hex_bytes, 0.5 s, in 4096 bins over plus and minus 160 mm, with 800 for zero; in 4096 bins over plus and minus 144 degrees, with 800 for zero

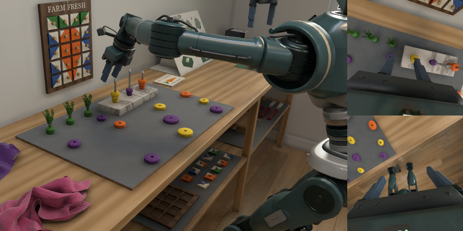R 341 223 1355, 0 100 0, 74 0 67, 110. L -197 409 1183, -37 91 20, 49 0 87, 49. Base. Camera 1366, 3 42 91, 100 -6 0

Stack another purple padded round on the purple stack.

8008008008008008000005C0598BEA8008008008E2800800800
